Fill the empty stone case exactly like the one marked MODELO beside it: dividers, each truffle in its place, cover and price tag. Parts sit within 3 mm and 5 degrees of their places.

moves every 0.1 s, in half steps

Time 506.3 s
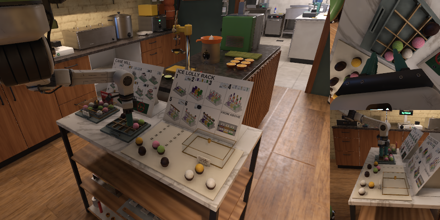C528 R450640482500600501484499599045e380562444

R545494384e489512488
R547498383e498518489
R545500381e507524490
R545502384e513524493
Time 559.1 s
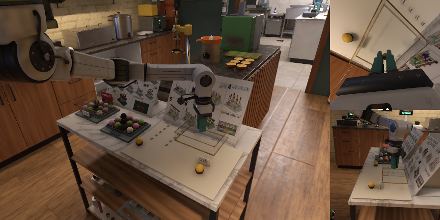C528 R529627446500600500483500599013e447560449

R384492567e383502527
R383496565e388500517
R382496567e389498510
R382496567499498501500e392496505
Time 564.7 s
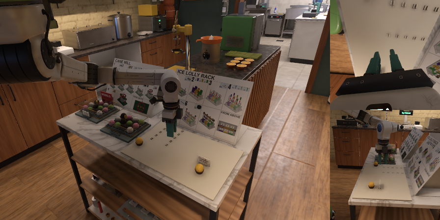C528 R503633444500600500538500593029e421563452

R601504414500528500500
R598508414501528499500
R589518422501524499500
R574530436499520499500
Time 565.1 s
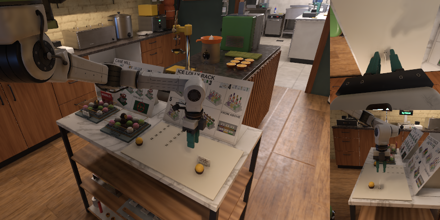C528 R523635426500600500555500583029e444565447

R547534459499514499500
R522530480501510499500e526506487
R506518495501504499500
R503506500
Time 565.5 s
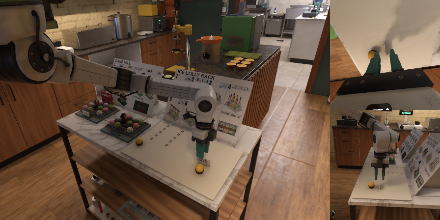C528 R530641420500600501562500579029e452567443

hold
hold
hold
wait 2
R503518497500502500486
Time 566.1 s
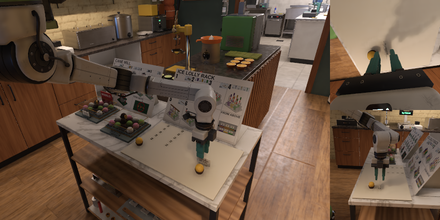C528 R530641420500600500561500579029e452567443

R506534495500504500500
R506534495
R504522499
R501512499
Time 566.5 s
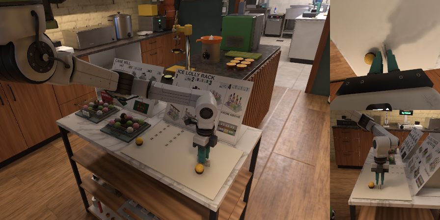C528 R531648419500600500563500578015e453570441

hold
hold
R500498500500500500485
R499500501
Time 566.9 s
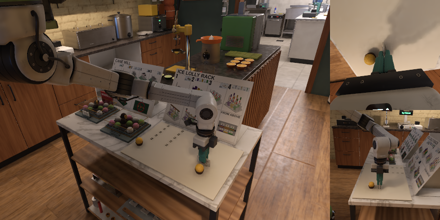C528 R531648419500600500563500578003e453570441

hold
hold
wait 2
R500490500
R499474499
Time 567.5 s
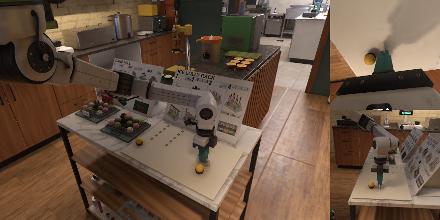C528 R531647419500600500563500578002e453570441

R497446500
R487426507e486464526
R452432528500498500500e449468536
R413452551e408478542
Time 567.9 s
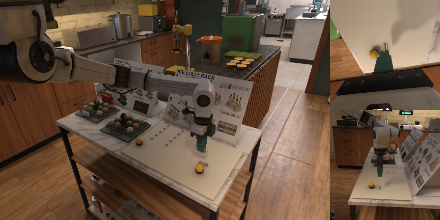C528 R527635422501600501562499578002e448564446

R392476563501498499500e381488537
R386490565e375490527
R384498567e375490515
R384500567501498499500e375488507
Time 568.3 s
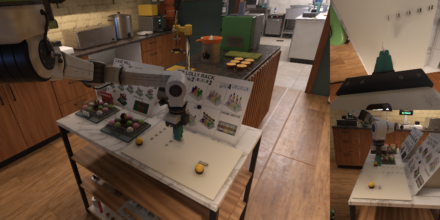C528 R503631436502600502562498579002e422562453

R385502564e376486498
R385500564503498500500e380482492
R386500565503498500500e383480483
R386500565503498500500e388478476
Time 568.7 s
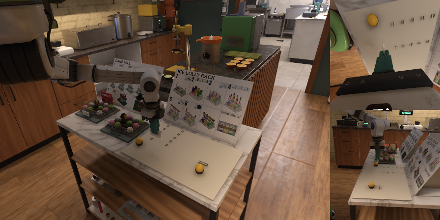C528 R479631450503600504560495580002e396558451

R384500567503498497500e391476468
R386500565
R386500565501498499500
R386500565503498500500
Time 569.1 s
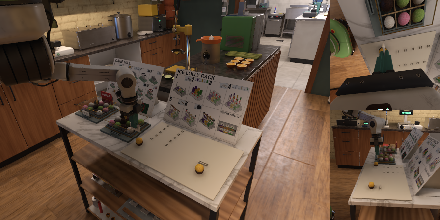C528 R455632464504600505559493580002e374554444

R384500567503498500500
R389506563501498499500
R408520553501498499500
R429534541e474506475
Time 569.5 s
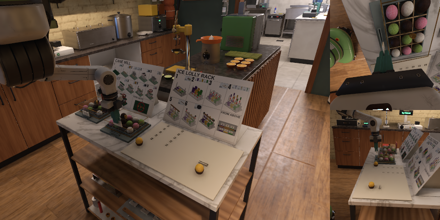C528 R433633477505600506558492581002e361552435

R461540523e492512488
R486536508e500514494
R500520500
hold
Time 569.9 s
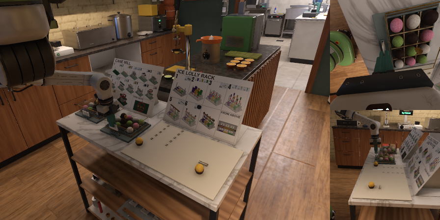C528 R428641480505600507558492581002e360554433

R500500500
hold
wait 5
R501510499504500504500
R503522497507498507500
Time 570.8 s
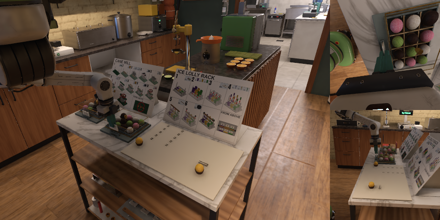C528 R428641480504600508558492581002e360554434

R504522499
R501512499
R499506496
R497502494
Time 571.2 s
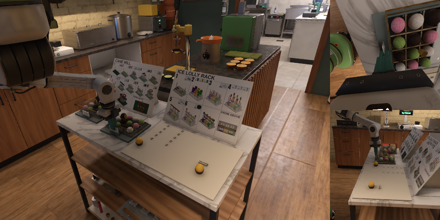C528 R428644480502600510557491581002e361556434

R496502493
R497502494
R503502497497500503500
R506502497493500504500
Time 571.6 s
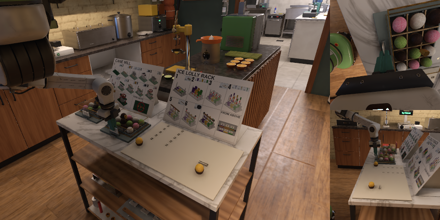C528 R428645479501600510557491581002e361556434

R506502500490502501500
R501502501487500498500
R500504503490500498500
R500504503493500501500
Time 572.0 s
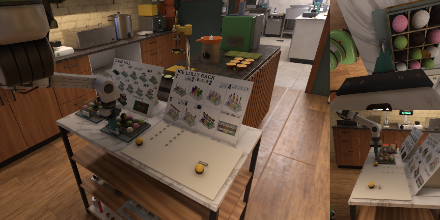C528 R428645479501600502558498582002e364557436

hold
hold
R499498501
hold
hold
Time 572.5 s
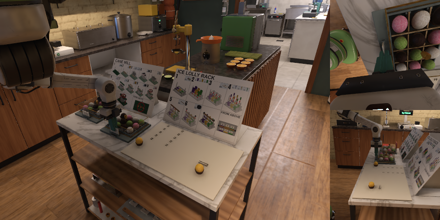C528 R428646480500600500558500582002e365557436

R500504500
R500508500500500500510
R500506500500500500507
hold
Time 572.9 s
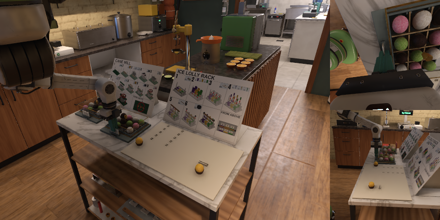C528 R428647480500600500558500582003e365557436

hold
hold
hold
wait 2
R500494500
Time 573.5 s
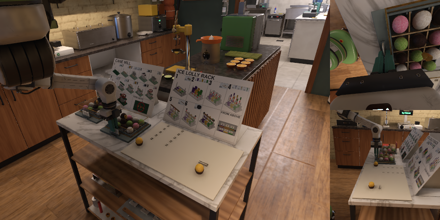C528 R428647480500600500558500582008e365557436

R500490500
R499484499
R499476499
R495458494
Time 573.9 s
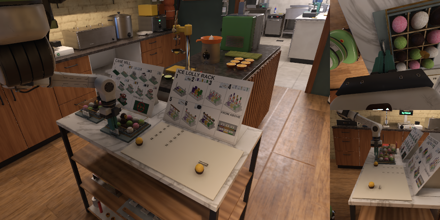C528 R428644480500600500558500582008e364556436

R485436490500500500540
R465412492500500500540e457440486
R449398495499500501540
R443400498499500501540
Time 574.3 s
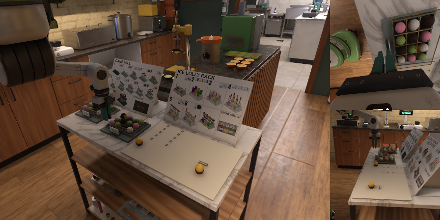C528 R422627478500600501558499582015e356545434

R448414500500500500540
R462438500500500500540
R476462501500500500540
R490482501497500500540
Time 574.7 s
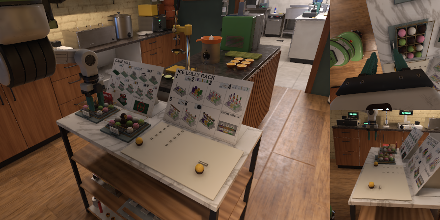C528 R413613478500600501558499582048e349537429

R496494501499500501540
R500500500500500500540
R501500499500500500534
hold
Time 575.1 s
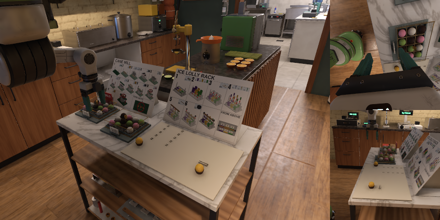C528 R413612479500600500558500582078e349536429

hold
hold
hold
hold
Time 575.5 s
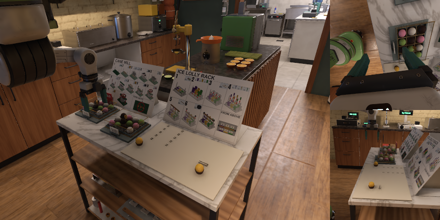C528 R413612479500600500558500582094e349536429

hold
hold
hold
hold
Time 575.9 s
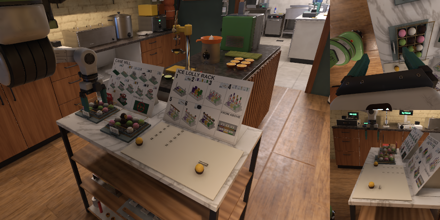C528 R413612479500600500558500582094e349536429

hold
hold
hold
hold
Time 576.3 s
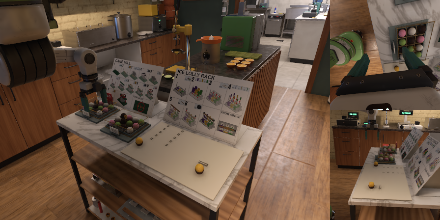C528 R413612479500600500558500582094e349536429

done
